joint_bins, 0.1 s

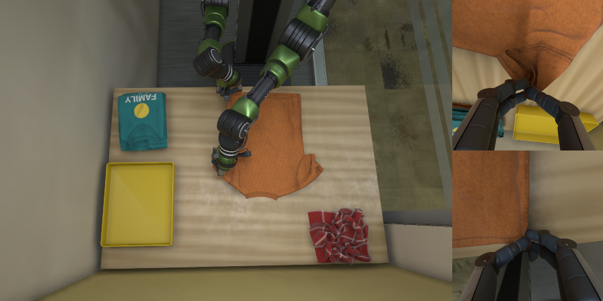R joints 5 -10 126 43 -111 106, 379 -177 36, 0 0 -100, -5 -100 0, 0, tips 0 -6 142, 12 6 144, -12 7 144. L joints -37 50 48 -18 -60 -130, 676 -222 93, 0 -25 -97, 100 7 -2, 0, tips 0 5 142, 12 -7 145, -12 -6 144. Torso joints 557. Base. Camera 859 -205 1093, -22 1 -97, 1 100 1

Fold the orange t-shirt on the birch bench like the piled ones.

130 128 127 128 127 126 0 128 128 128 128 128 128 128 128 128 127 130 123 127 130 130 0 128 128 128 128 128 128 128 128 128 128 128 128 128
